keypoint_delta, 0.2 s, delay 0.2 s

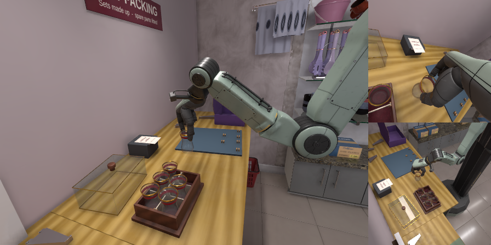R -7 261 622, 0 100 1, -37 -1 93, 29, tips 19 22 148, 20 86 150, 8 54 76, -13 52 67. Camera 441, -2 33 94, 100 6 0

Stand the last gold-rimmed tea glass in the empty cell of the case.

R493496410495499512507500483t501512498i502489498m500500500r500499501
